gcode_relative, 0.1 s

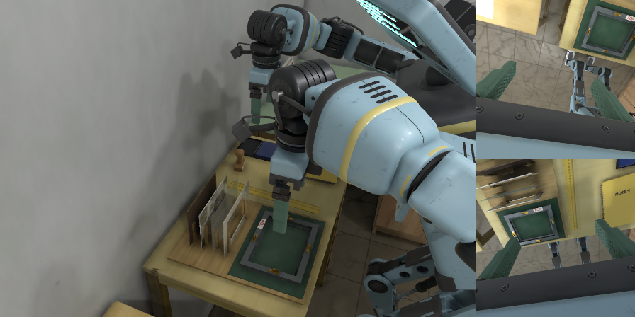R 503 3 1096, 0 0 -100, 0 -100 0, 110. L 333 374 1145, 0 0 -100, 0 -100 0, 110. Base. Camera 238 853 1588, 30 -75 -59, -93 -37 0

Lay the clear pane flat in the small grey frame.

M100 (base) 2.7 3.9 0.0
